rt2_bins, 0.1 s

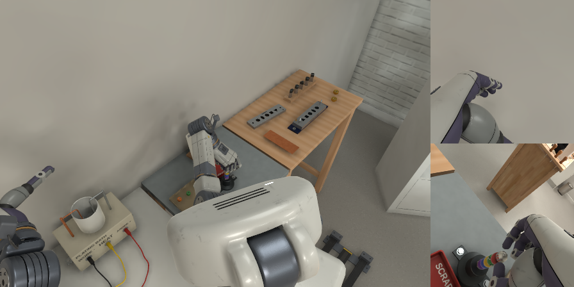R 407 -555 112, 0 0 -100, -99 -13 0, 12, tips 18 28 107, 17 66 108, 6 43 74, -10 41 66, -21 39 59. L 555 24 621, 51 -86 -3, -85 -50 -16, 96, tips 15 12 123, 21 -106 124, 4 -106 125, -13 -107 122, -28 -104 102. Base. Camera 22 145 1098, 37 -58 -73, -85 -53 0

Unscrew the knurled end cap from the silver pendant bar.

0 128 128 128 128 128 128 242 128 128 128 128 128 128 128 128 128 128 128 128 128 128 128 128 128 128 128 128 128 0 128 128 128 128 128 128 128 128 128 128 128 128 128 128 128 128 128 128
